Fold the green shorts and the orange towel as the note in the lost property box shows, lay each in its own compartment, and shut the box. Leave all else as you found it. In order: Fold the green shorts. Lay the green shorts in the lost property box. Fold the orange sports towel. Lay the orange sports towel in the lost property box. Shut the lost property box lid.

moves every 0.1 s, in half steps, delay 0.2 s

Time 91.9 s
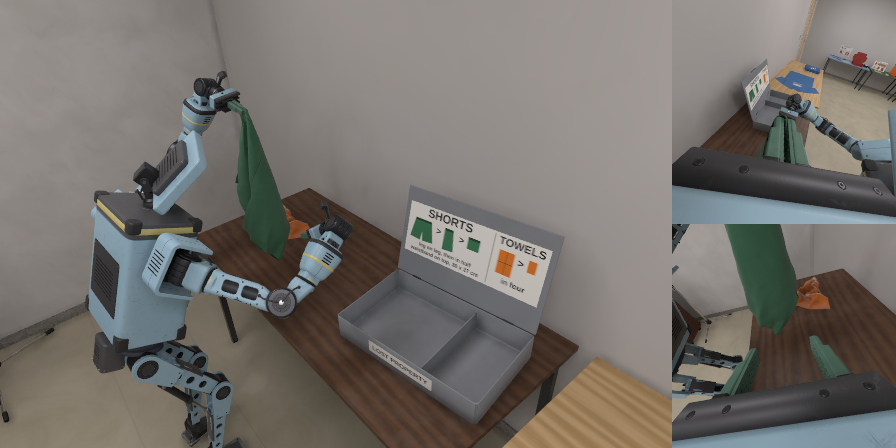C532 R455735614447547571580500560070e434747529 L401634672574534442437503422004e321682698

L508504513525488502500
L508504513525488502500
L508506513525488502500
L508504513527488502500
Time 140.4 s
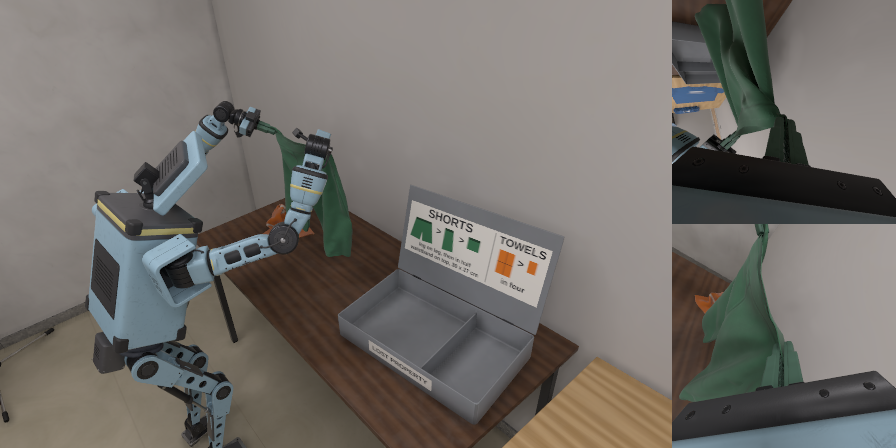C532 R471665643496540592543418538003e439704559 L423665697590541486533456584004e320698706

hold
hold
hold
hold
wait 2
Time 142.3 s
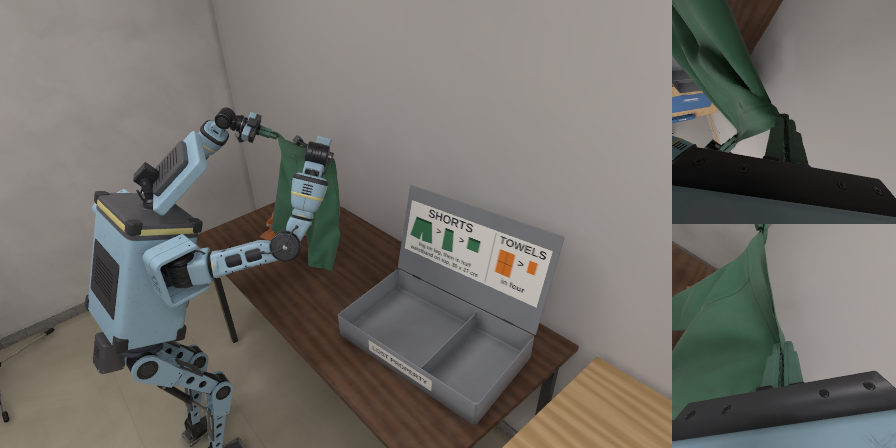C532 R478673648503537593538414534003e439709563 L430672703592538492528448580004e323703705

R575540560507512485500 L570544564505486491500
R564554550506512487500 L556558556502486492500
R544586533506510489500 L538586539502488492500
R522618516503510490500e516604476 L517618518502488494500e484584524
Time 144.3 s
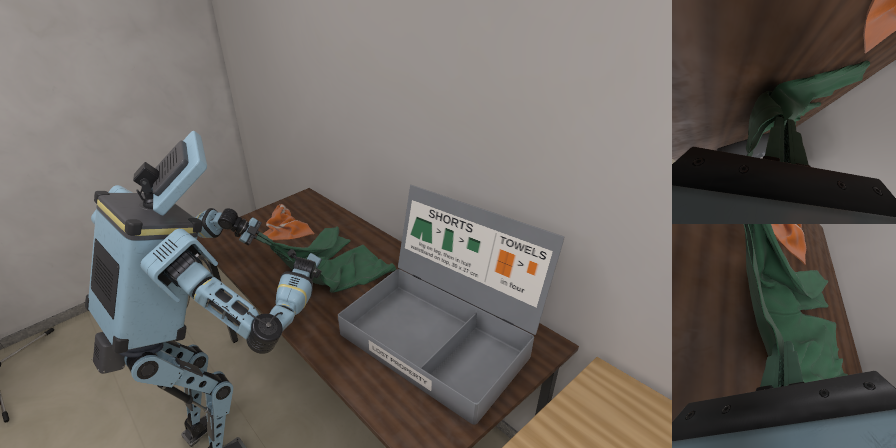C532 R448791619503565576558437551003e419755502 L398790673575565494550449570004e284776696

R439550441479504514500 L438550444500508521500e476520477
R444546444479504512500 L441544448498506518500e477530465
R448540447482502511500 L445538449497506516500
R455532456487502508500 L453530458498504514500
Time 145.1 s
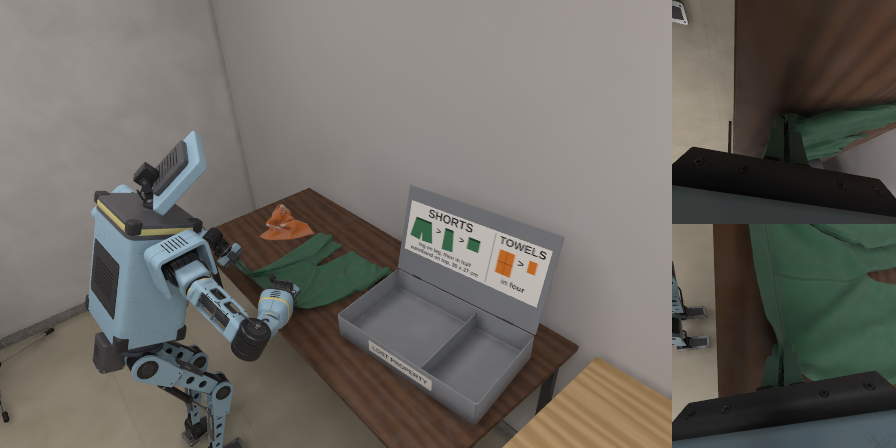C532 R425809597494581558569461561003e415745490 L374809652557581487566465566004e274784688

hold
hold
hold
R496510499 L499504497
R492520498 L499506496e498510487
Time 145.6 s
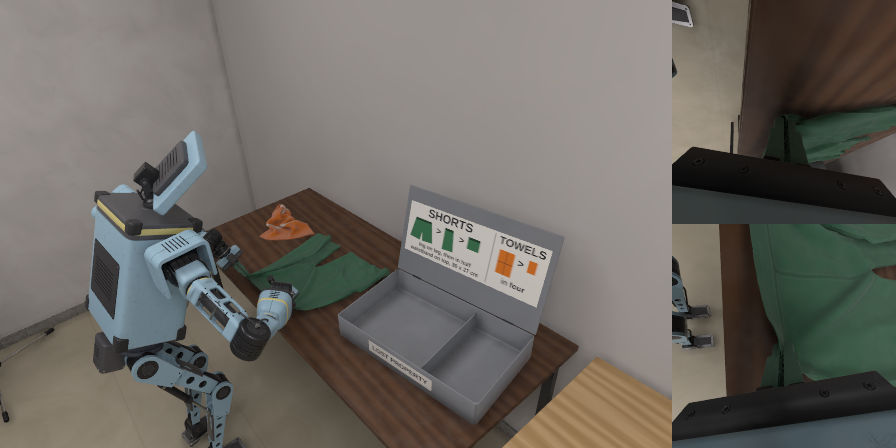C532 R424810596494581558569462561003e415745490 L374809652556582487566465566004e274784688

R494516498 L499506496e498510487
Le500504494
hold
hold
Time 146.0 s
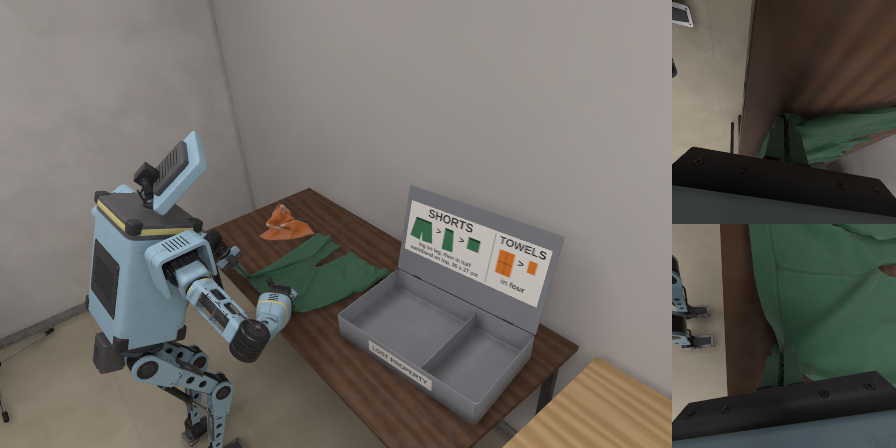C532 R423812596494581558569462561003e415746490 L374810651556582487566465566004e273786686

hold
hold
R500500500498500499522
hold
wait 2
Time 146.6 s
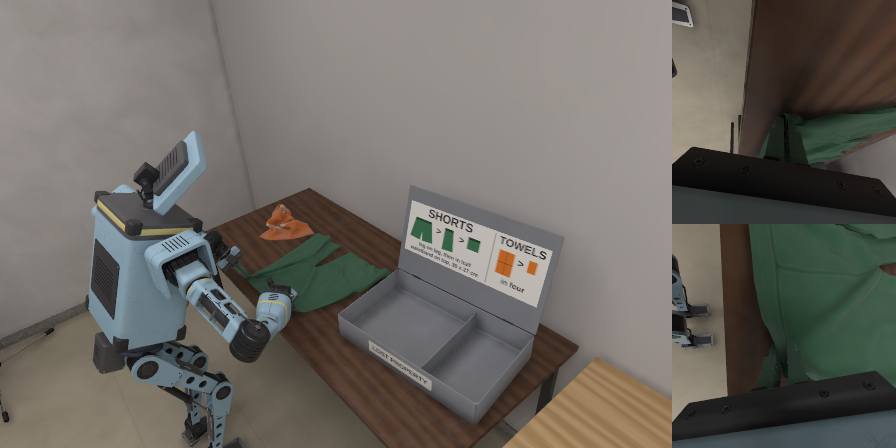C532 R423812596494582557569462562024e415746491 L374810651556582487566465566004e273786686

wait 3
R490488486
R481474473
R488456473
R497442482
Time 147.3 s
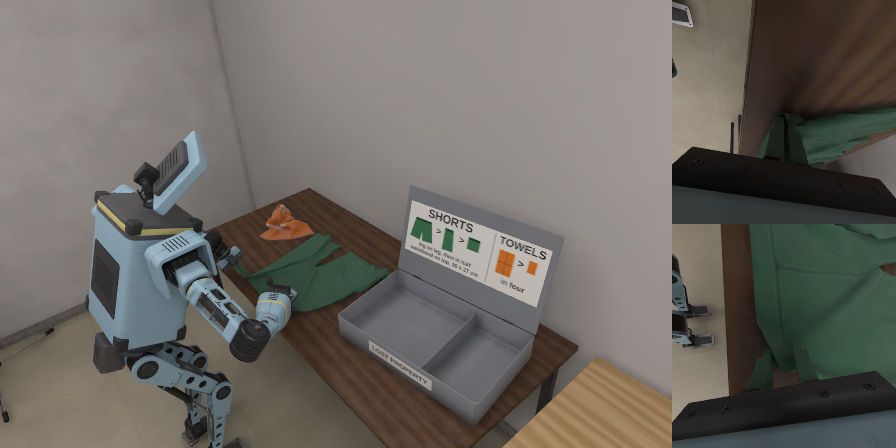C532 R422811594494582557569462561025e415740488 L374810651556582487566465566004e273786686

R509432492
R516428501499500502500
R518438508498508508500
R517454512494516511500
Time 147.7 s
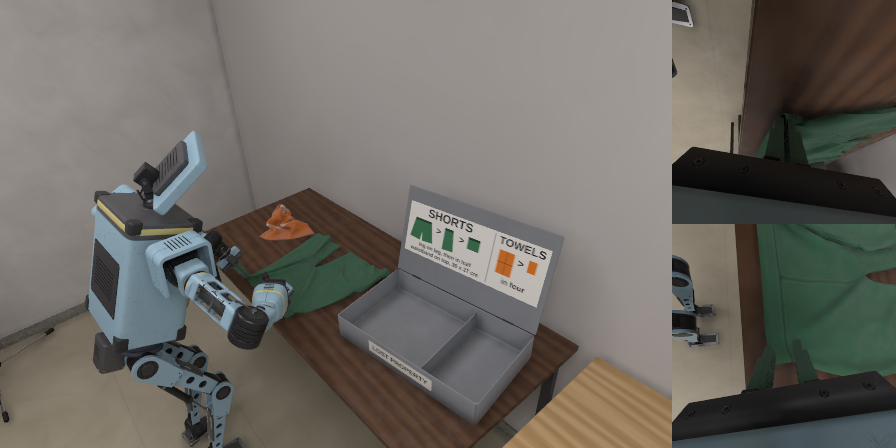C532 R422797591494582557569462561025e418724487 L374810651556582487566465566004e273786686

R516464516492522512500
R515466519492524512500
R515468524492526512500
R517470526491526514500
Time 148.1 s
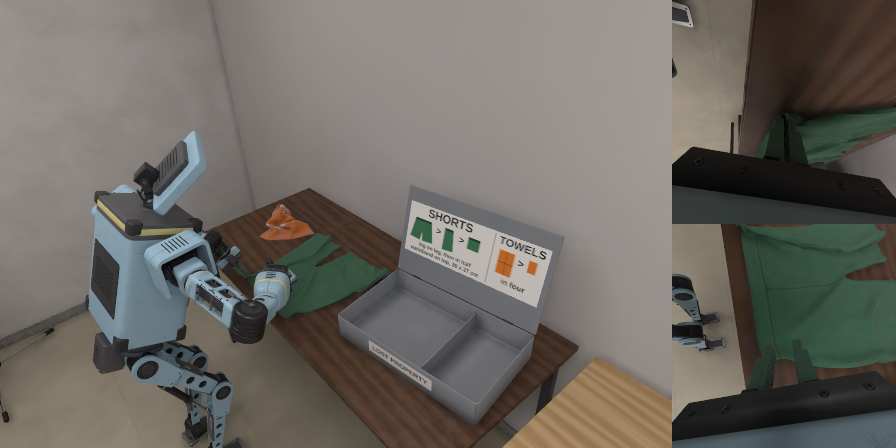C532 R426787594495584555579470553025e419729488 L374810651556582487566465566004e273786686

R516472530491526514500
R514476534492526512500
R512480540490526511500
R511482544491526514500
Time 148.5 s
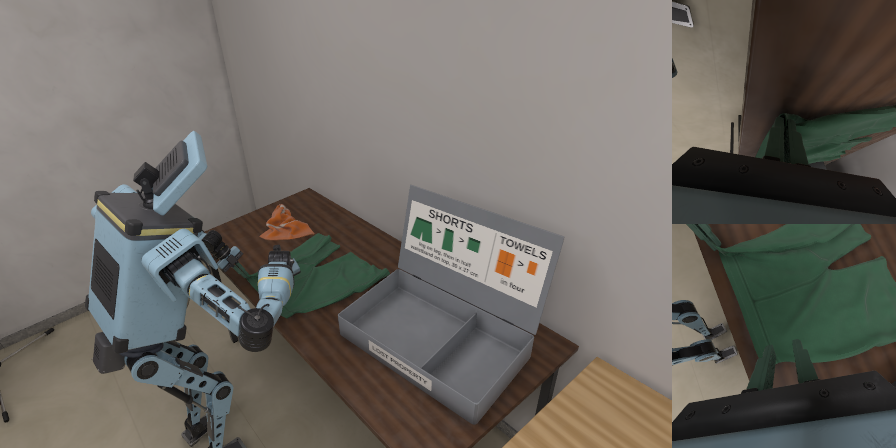C532 R429780600496586550591483538025e422744498 L374810651556582487566465566004e273786686

R512486548491526514500
R511490550492524512500
R507494544493520510500
R504498533496514507500
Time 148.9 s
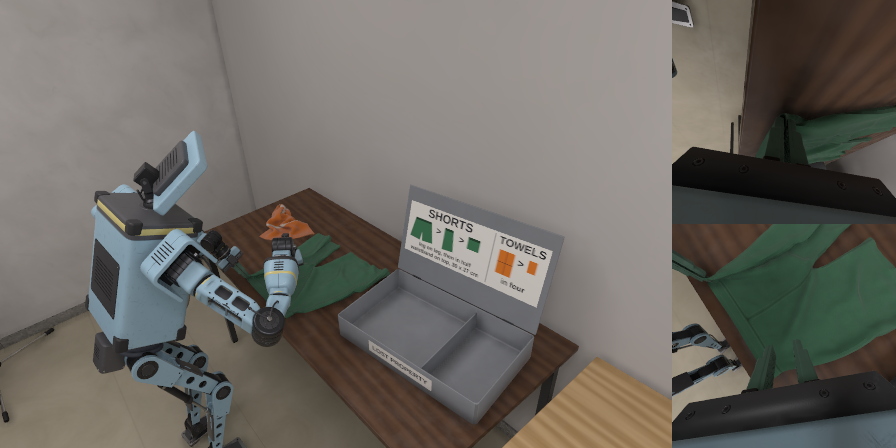C532 R432777610495589545598495520025e427753514 L374810651556582487566465566004e273786686

R501500517
R501500504500502500500
hold
hold
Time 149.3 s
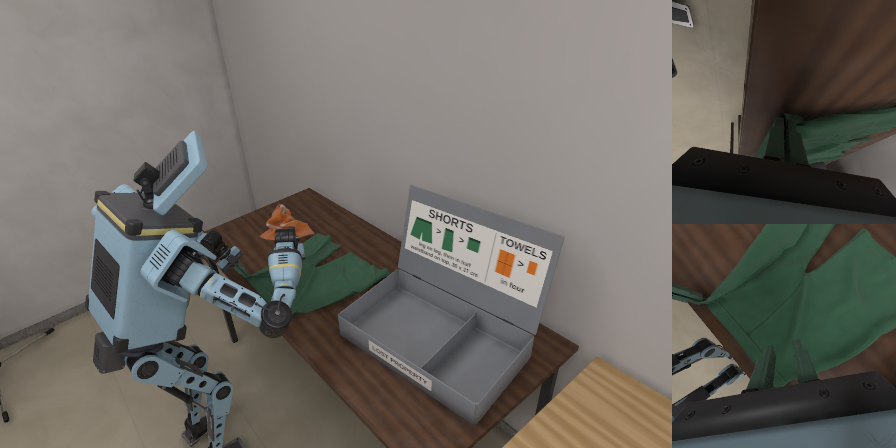C532 R432776616495590543599500512025e428755521 L374810651556582487566465566004e273786686

hold
L496500499 B501500500
L493500496 B503500500
L492500491 B505500500
L490500491 B508500500
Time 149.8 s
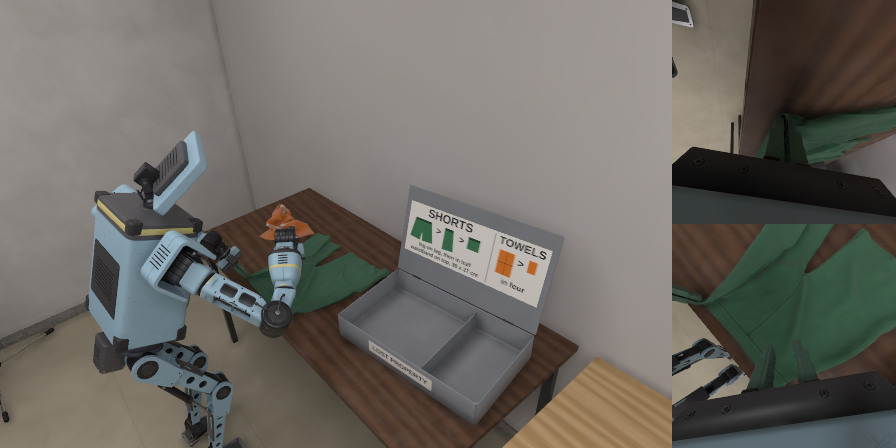C532 R433776616495590543599500512025e429755521 L373810651556582487566465566004e273786686

L487500487 B510500500
L484500484 B511500500
L481500481 B512500499
R500500500 L477500480 B513500499
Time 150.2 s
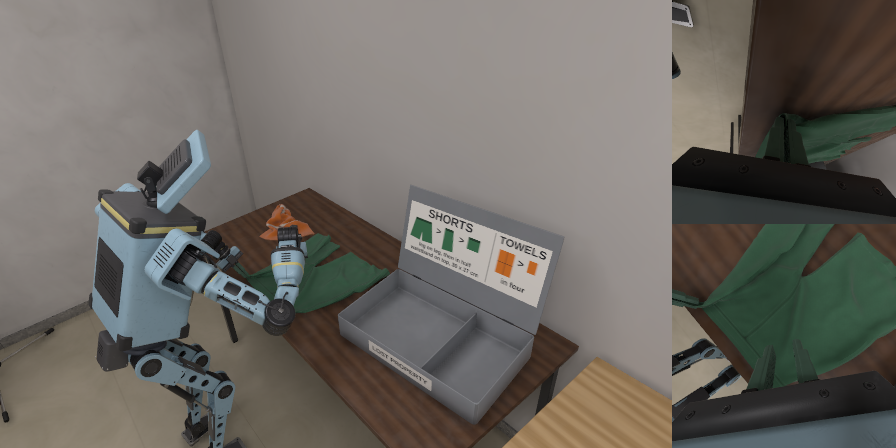C532 R436776619495590543599500512025e432755523 L373810651556582487566465566004e274786687

L477500480 B514500500
L477500480e487500496 B515500500
L477500480 B516500500
L476500477 B516500500
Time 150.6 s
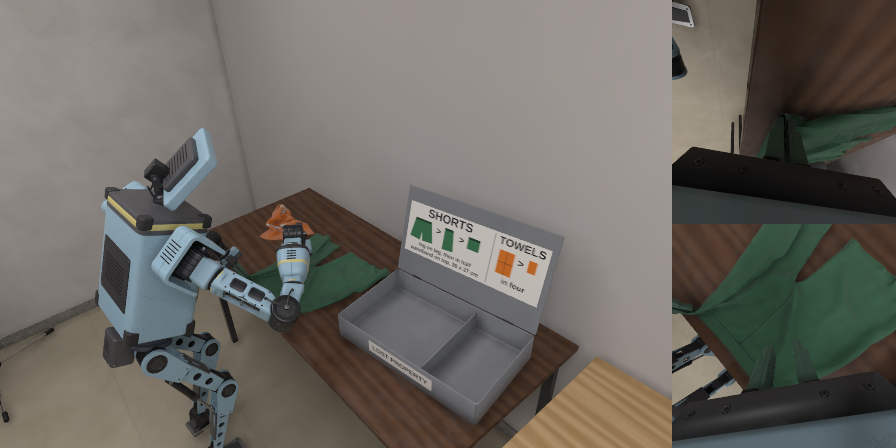C532 R440776623495590543599500512025e436755527 L373810650556582487566465566004e275787690

L476500477 B515500499
L477500480 B515500499
L479500481 B514500500
L482500484 B512500500
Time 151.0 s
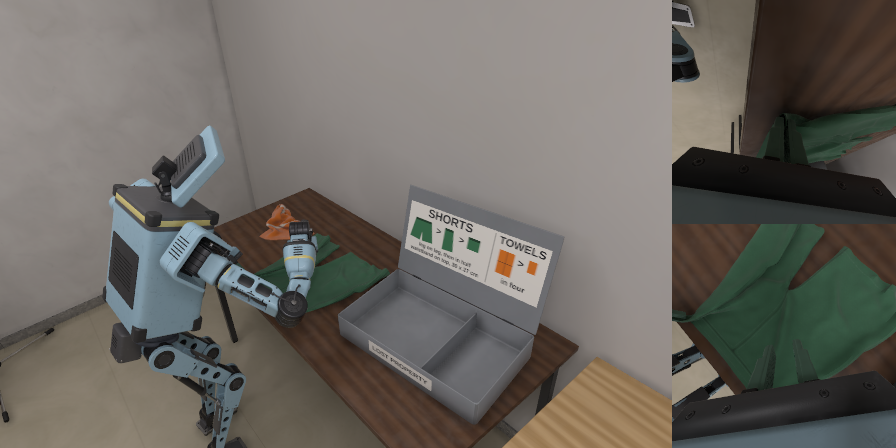C532 R445776627495590543599500512025e441755532 L373810650556581487566465566004e277788692

L482500484 B511500500
L483500486 B510500500
L489500490e496498501 B508500500
L492500491 B505500500
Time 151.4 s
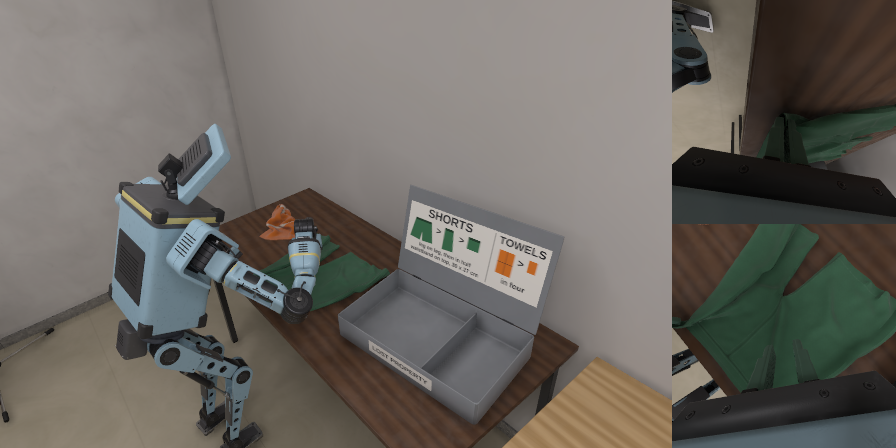C532 R449776630495590543599500512025e445755535 L373810650556582487566465566004e278789693

B503500500
hold
L498498499
hold
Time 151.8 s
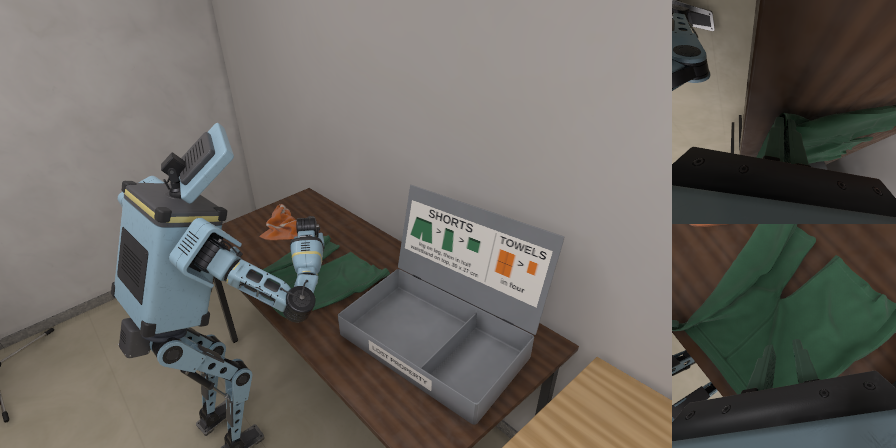C532 R450776631495590543599500512025e446755536 L373810650556582487566465566004e279789695

hold
hold
R502504520503504499530 L500498500
R504510541504510499500
R504516560507516498500
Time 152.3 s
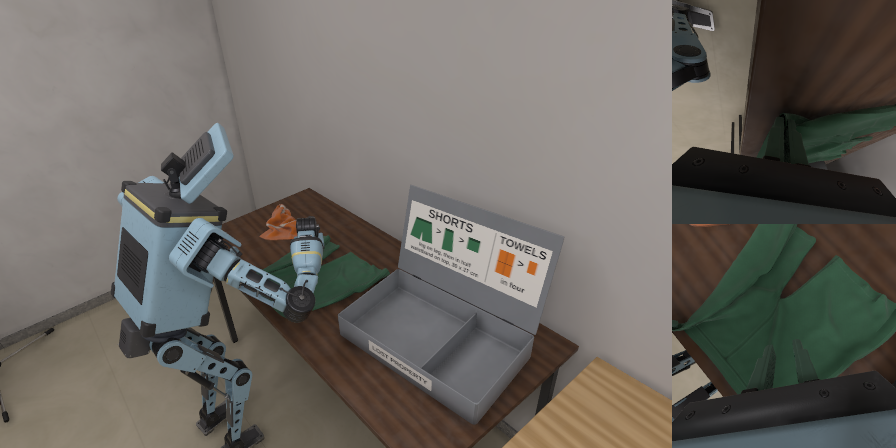C532 R451776632496590543599499511025e446756537 L373810650556582487566465566004e278789695

R506518573509518497500
R508520580511520497500
R508520580511520497500
R508520580511520497500
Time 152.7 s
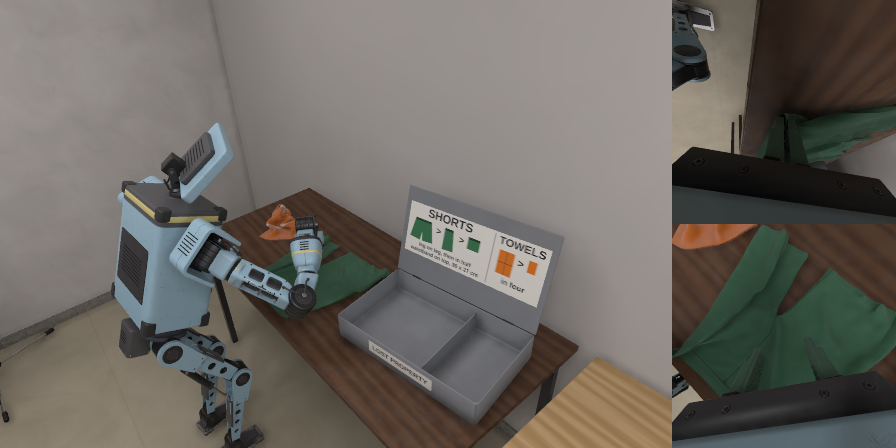C532 R452780646502588548600498499055e445762550 L373810650556582487566465566004e279789695

R508518580511520497500
R508518580511520497500
R508520578511520497500
R507520578511520497500
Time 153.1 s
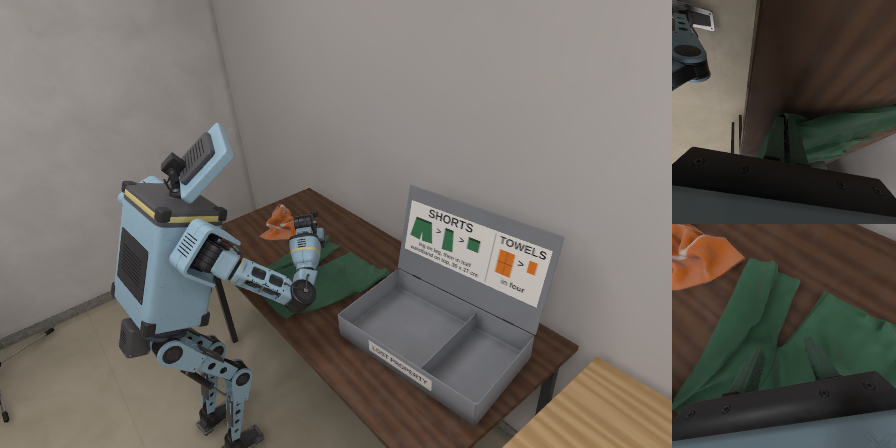C532 R453784663511584554599497484055e442767564 L373810650556582487566465566004e279789695

R508518578511520497500
R508518580509520497500
R508520580509522497500
R508520578511522497500
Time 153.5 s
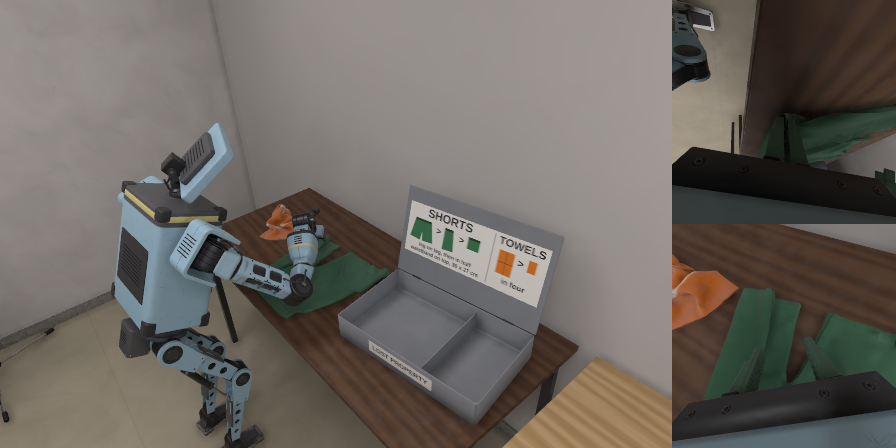C532 R455789681521579557595497469055e437771578 L373810650556582487566465566004e279789695

R508518578511520497500
R508518578511520497500
R507520576511520497500
R508516561509516497500
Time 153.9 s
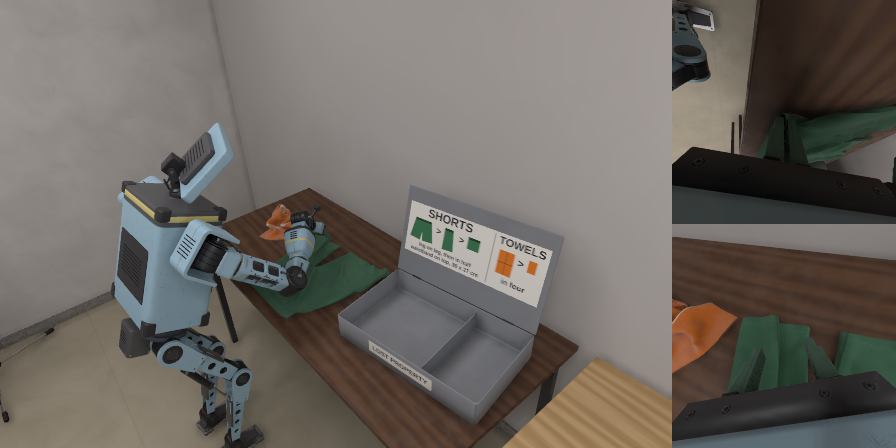C532 R456793698531575559589498455055e430771593 L373810650556582487566465566004e279789695

R507510542507512498500
R503506522
hold
hold
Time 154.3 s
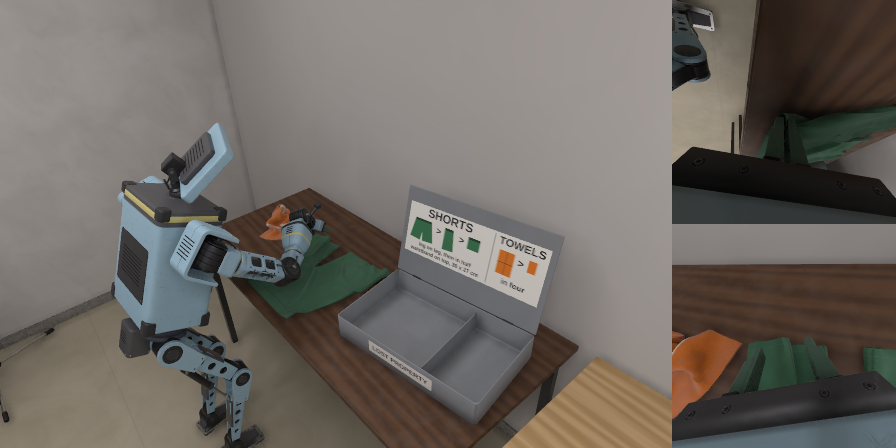C532 R457796710538571559584500446055e425770602 L373810650556582487566465566004e279789695

hold
R504512501
R508524507
R511534512
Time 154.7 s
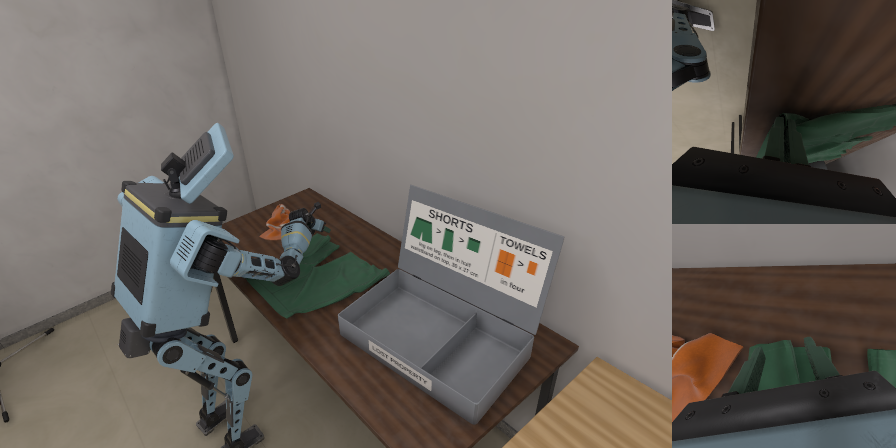C532 R458797710539571559584500445055e425770602 L373810650556582487566465566004e279789695

R512540514
R512544514
R512544514
R511536512
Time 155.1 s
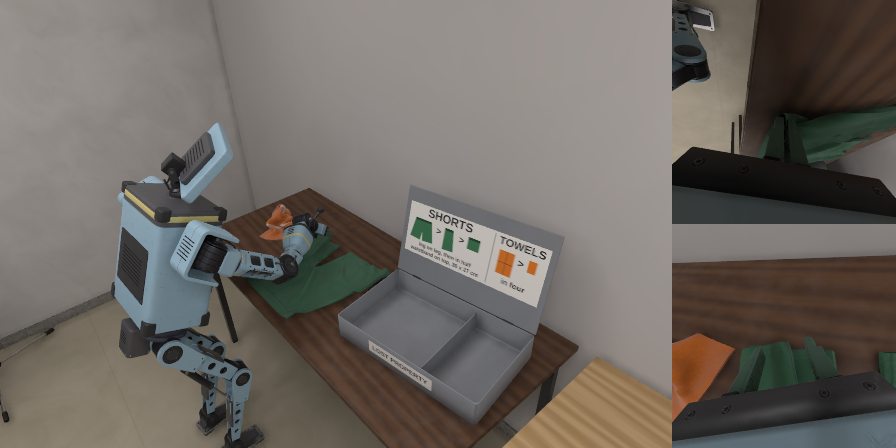C532 R460806713538571559584500446055e423769605 L373810650556582487566465566004e278789695

R508524509
R505512504
hold
hold
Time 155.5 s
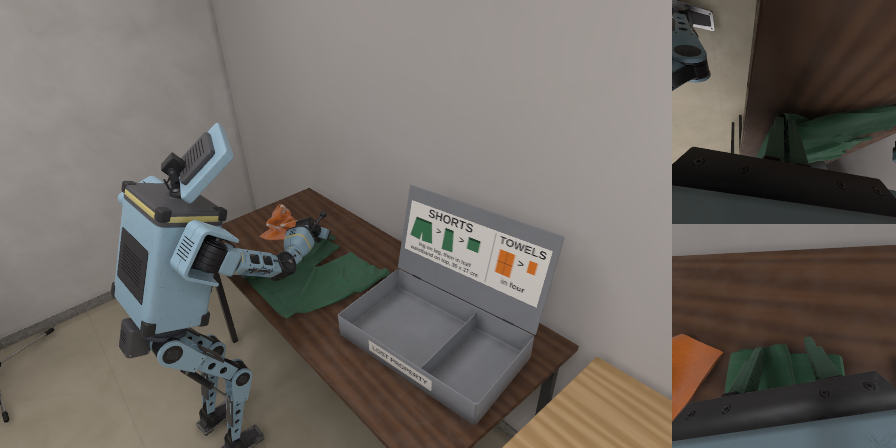C532 R462812715538571559584500446055e421768608 L373810650556582487566465566004e279789695

hold
R492510504
R486516506
R488512505
hold
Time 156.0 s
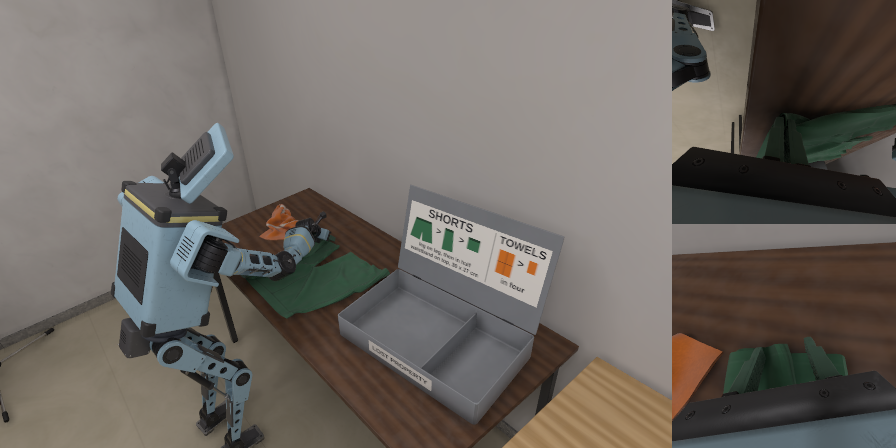C532 R460813716538571559584500446055e420769608 L373810650556582487566465566004e278789695

hold
hold
R501504498
R499508497
R499508497
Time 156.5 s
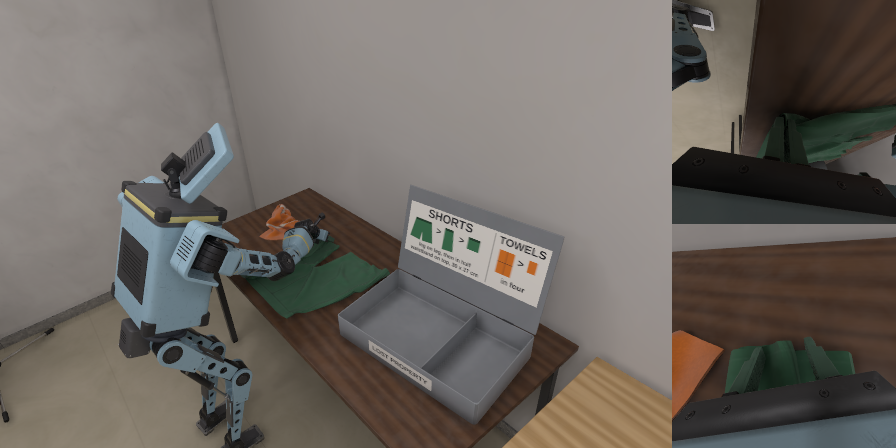C532 R460814716538571559584500446055e420769608 L373810650556582487566465566004e279789695

hold
hold
R501502498500500500490
R501502498500500500490
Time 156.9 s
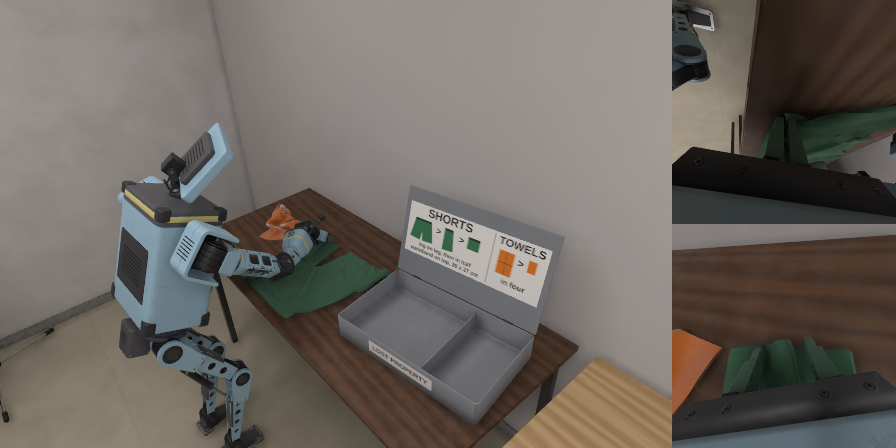C532 R460815716538571559584500446055e420769608 L373810650556582487566465566004e278789695

R500502500500502500490
R500502500498502499490
R500502500498500499490
R502502501500500500490
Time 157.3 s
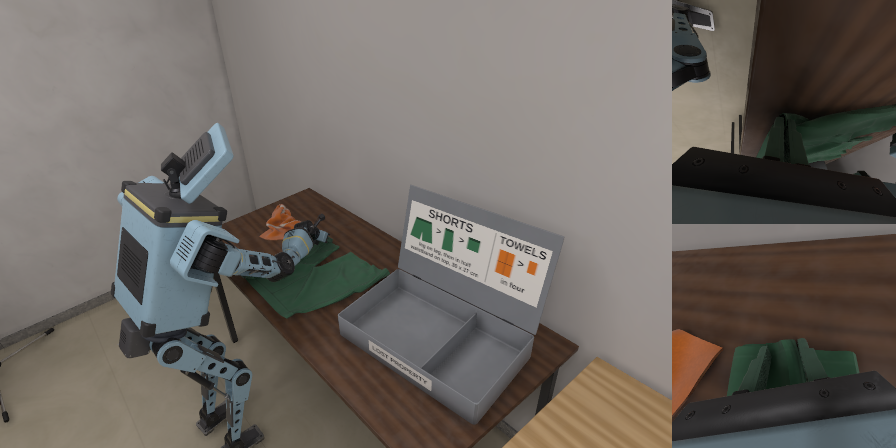C532 R460815716539571559583500445035e419770608 L373810650556582487566465566004e278789695

R503502499500500500490
R503502499500500500490
R502502501500500500490
R500502500500500500492
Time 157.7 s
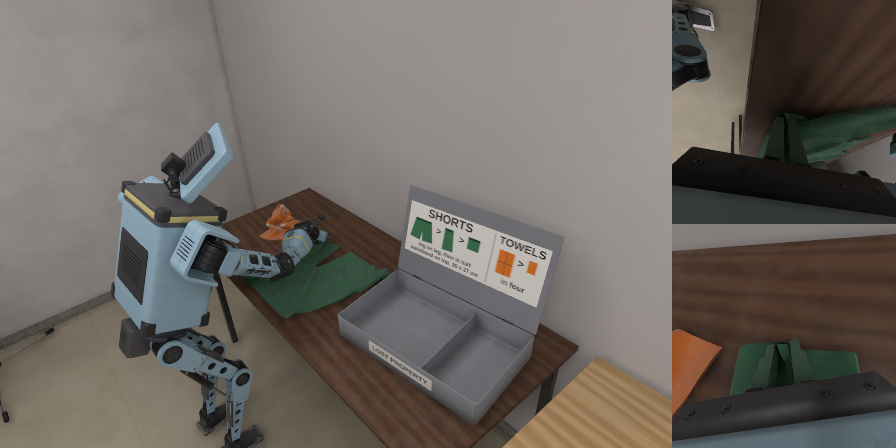C532 R460815716539571559584500445016e420770608 L373810650556582487566465566004e278789695

R500502500498500499495
Re506494500
hold
hold
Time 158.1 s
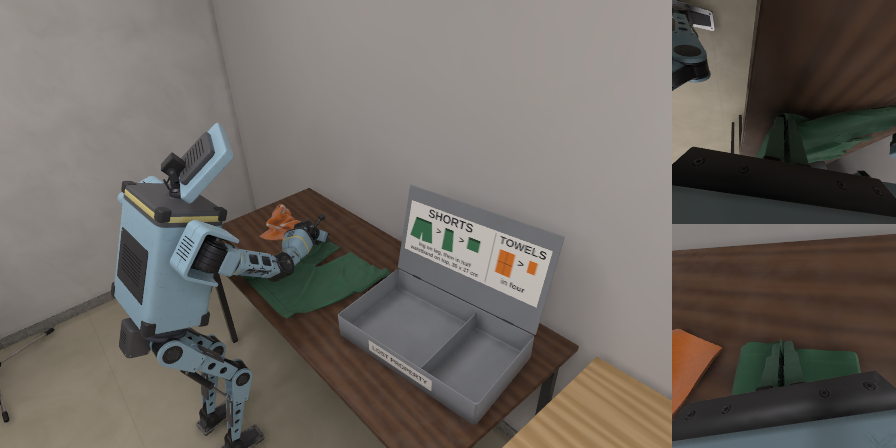C532 R460815716539571559584500445004e420769608 L373810650556582487566465566004e278789695

L500500500
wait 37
R502486501 L500490500
R503470499 L502478501e506508487
R503450499 L504466499e510516474
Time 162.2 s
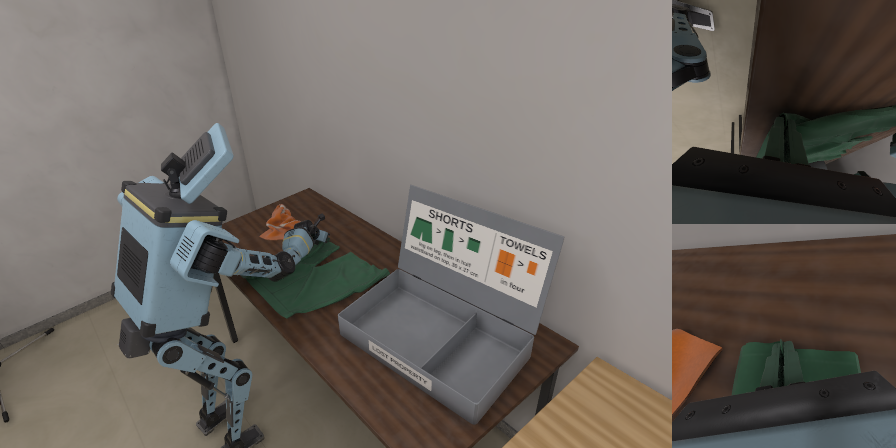C532 R460814716539571559584500445004e421769608 L373809650556582487566465566004e279789695

R501440496 L505460497e519520466
R504438495 L508462496501500503500e527520462
R506440494500502500500 L509468497500500506500e536522459
R509440492500506500500 L508470496501500511500e549520459
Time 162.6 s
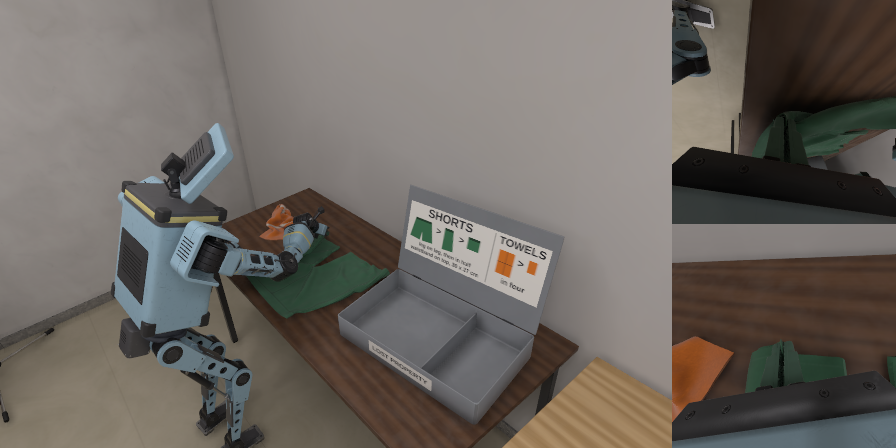C532 R461802715539571559583500445004e424767606 L374801650556582487567465566004e283793688

R513444487500508500500 L504472495501500515500e562514470
R516442482500508500500 L504472493503500516500
R519444479500508500500 L505476491503500516500
R521444475500508500500 L507478490503500516500e576488518
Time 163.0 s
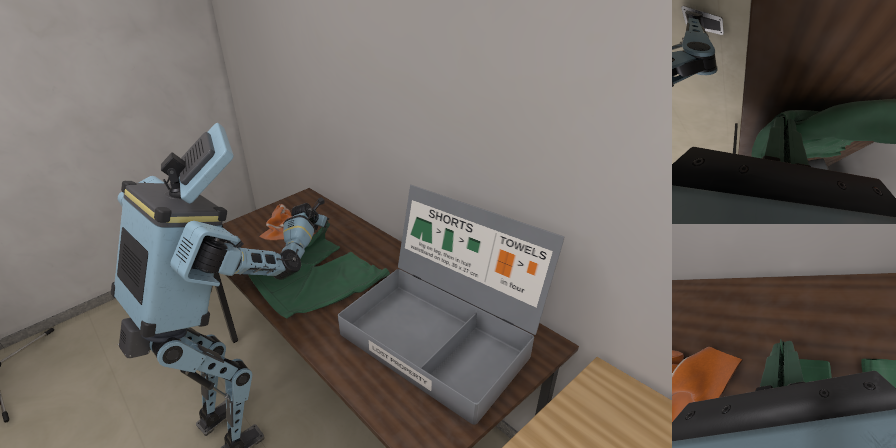C532 R463789712542571557581500441004e427765605 L375795649548587488570471565004e295796681

R523448474500508500500 L507480490503500516500e578472546
R520458477500506500500 L508486494502500513500e564468550
R516468484500506500500 L506492496501500511500e545470542
R507486490 Le524482524
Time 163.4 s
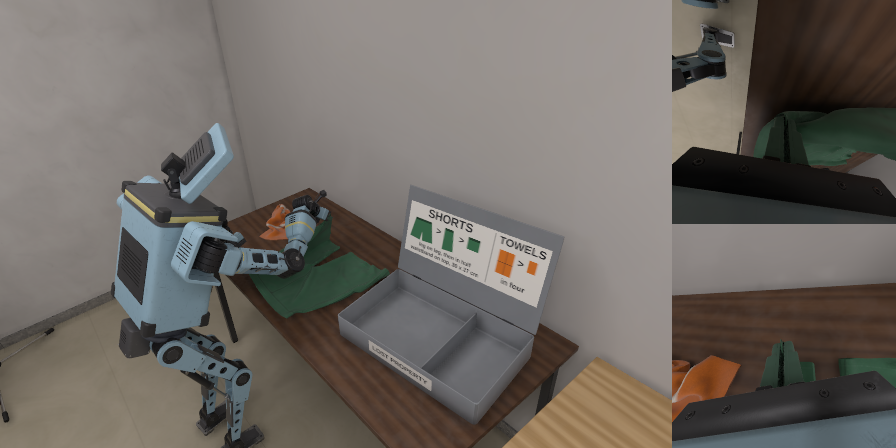C532 R468778707545571555577500437004e431762603 L377791647538592490573477565004e310791688

hold
R500502500
hold
hold
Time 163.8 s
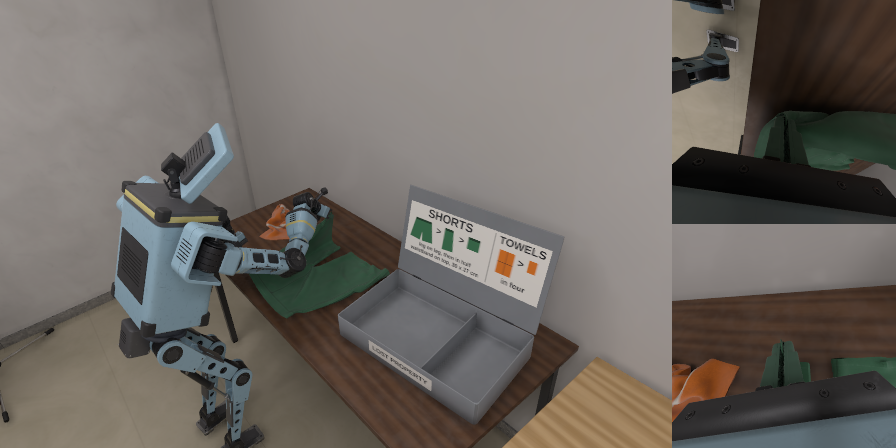C532 R469776705546571554576500435004e432762603 L377790646536593490573479565004e313789691

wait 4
B500497500
B500493500
B500488500
B500483500
B500479500
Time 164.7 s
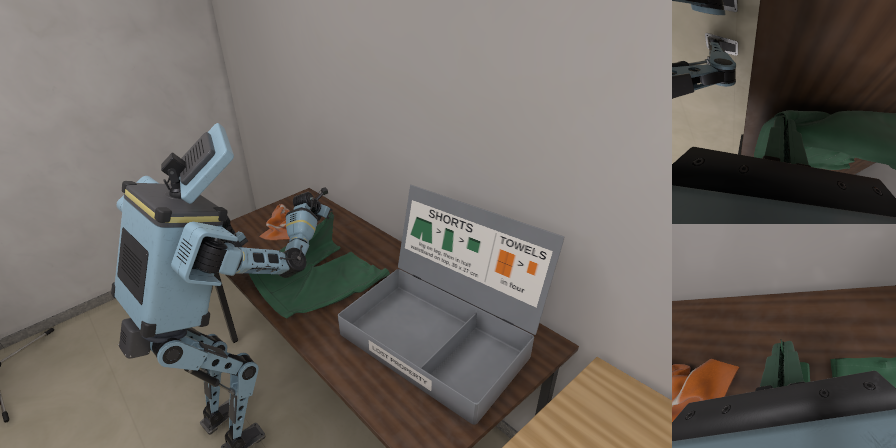C532 R470776704546571554576500435004e434762601 L378790645536593490573479565004e315789689

B500475500
B500471500
B500468500
B500467500
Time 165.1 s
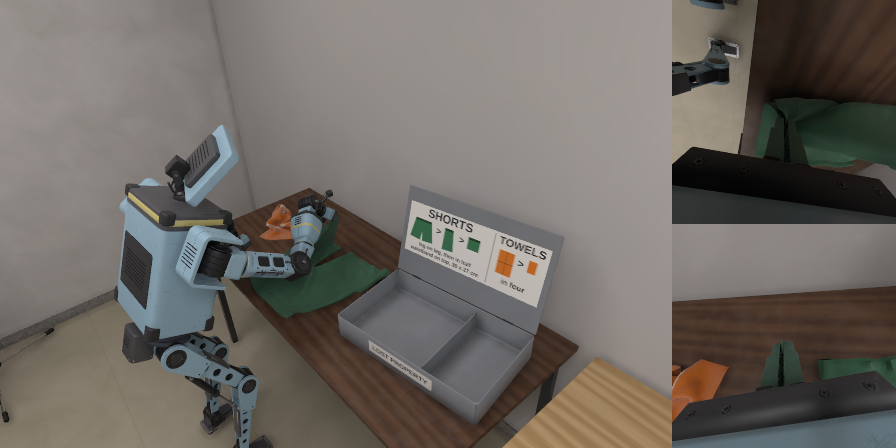C532 R476776697546571554576500435004e441762593 L385790638536593490573479565004e322789681

B500465499
B500464499
B500463500
B500463500
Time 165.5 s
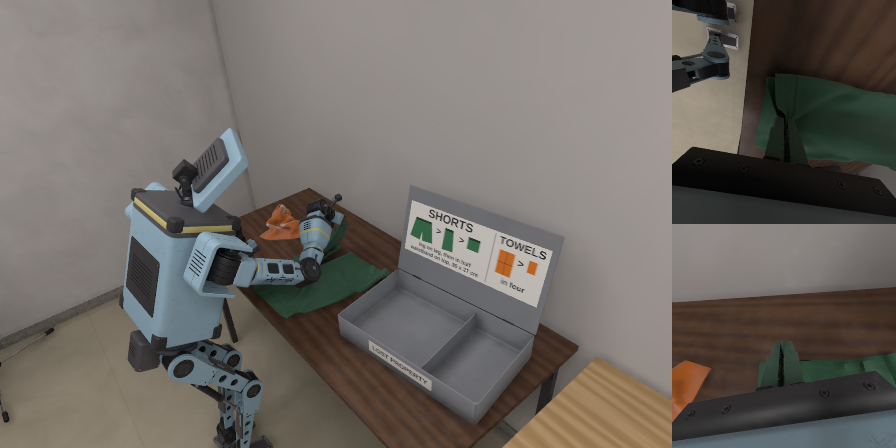C532 R487776685546571554576500435004e451762581 L395790626536593490573479565004e332789669

B500465500
B500467500
B500469500
B500472500
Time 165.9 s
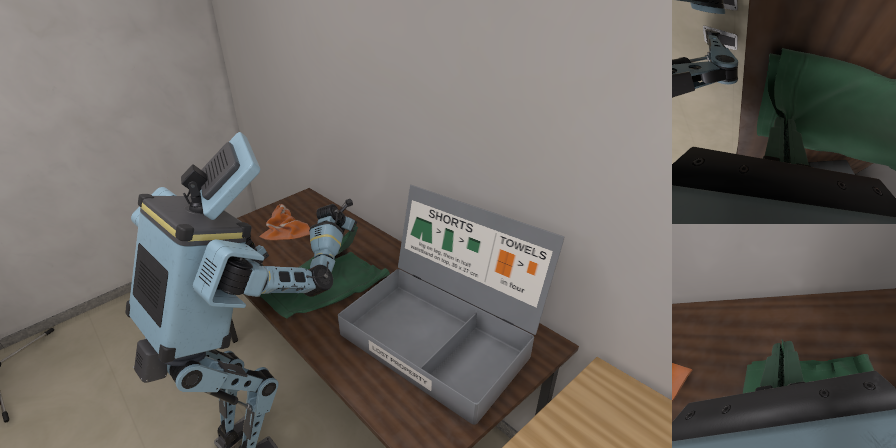C532 R497776673546571554576500435004e462762570 L406790614536593490573479565004e343789658

B500475500
B500479500
B500483500
B500488500
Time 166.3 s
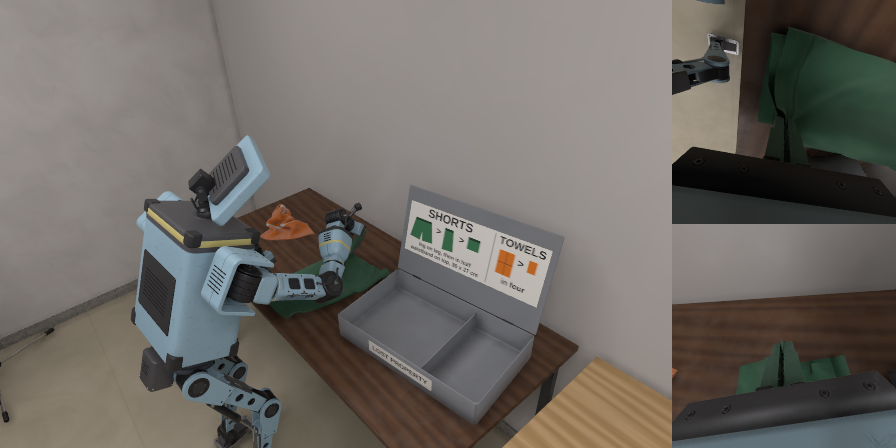C532 R505776664546571554576500435004e469762561 L414790605536593490573479565004e350789649

B500493500
hold
hold
hold
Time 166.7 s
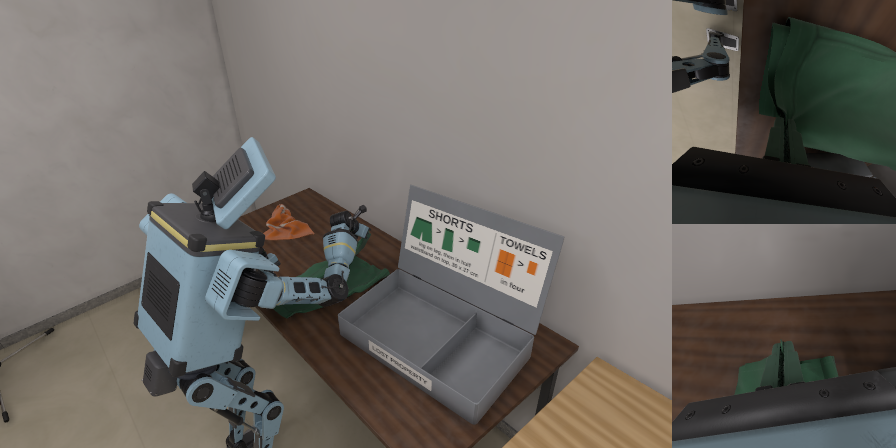C532 R508776661546571554576500435004e471762558 L417790602536593490573479565004e352789647

L500498500
hold
hold
hold
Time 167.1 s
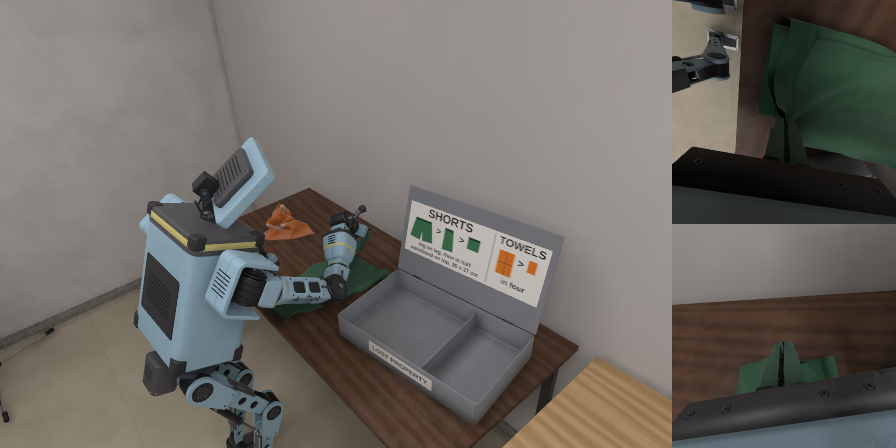C532 R508776661546571554576500435004e471762559 L417790602536593490573479565004e353789647

R506508494497500501500 L504506495
R514518483497502503500 L507514490502502501500
R521530475494504504500 L511520485504502501500
R523536474494504506500 L512522483503502503500
